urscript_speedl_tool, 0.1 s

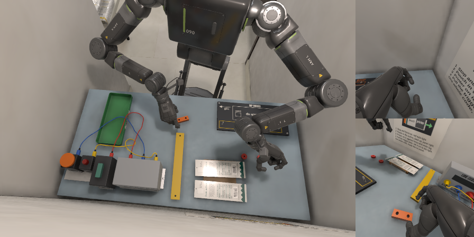R -10 913 391, 35 94 4, 12 0 -99, 40, tips 15 9 117, 15 84 116, 6 44 73, -10 41 65, -21 39 58. L 345 805 124, 6 80 -60, -99 0 -10, 17, tips 17 -25 107, 17 -70 108, 6 -44 74, -9 -40 66, -21 -39 59. Base. Camera 971, -1 92 39, 100 1 0

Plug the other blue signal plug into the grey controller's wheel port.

speedl(in_tool([-0.045, 0.055, -0.127, -0.23, 0.08, 0.64]), a=5) # right
rq_move(149) # right
set_thumb([0.000, 0.000, 0.000]) # right
set_index([0.000, 0.000, 0.000]) # right
set_middle([0.000, 0.000, 0.000]) # right
set_ring([0.000, 0.000, 0.000]) # right
set_little([0.000, 0.000, 0.000]) # right
speedl(in_tool([0.000, 0.000, 0.000, 0.00, 0.00, 0.00]), a=5) # left
rq_move(210) # left
set_thumb([0.000, 0.000, 0.000]) # left
set_index([0.000, 0.000, 0.000]) # left
set_middle([0.000, 0.000, 0.000]) # left
set_ring([0.000, 0.000, 0.000]) # left
set_little([0.000, 0.000, 0.000]) # left
set_base([0.000, 0.000, 0.00])
